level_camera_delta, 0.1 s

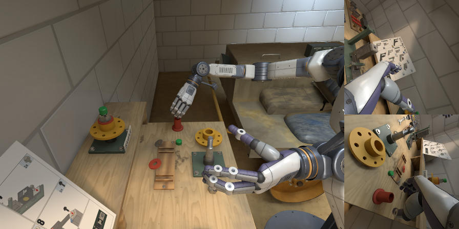R 11 557 850, -53 84 9, -16 0 -99, 56, tips 15 11 124, 21 82 125, 4 83 125, -13 82 122, -28 85 109. L 87 288 302, -84 -15 51, 53 -15 83, 96, tips 15 12 123, 21 -106 124, 4 -106 125, -13 -107 122, -28 -104 102. Base. Camera 658, -2 56 83, 100 4 0

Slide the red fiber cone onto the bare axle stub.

R500508500499499501499t500500500i500500500m500500500r500500500l500500500 L500500500 B500500500
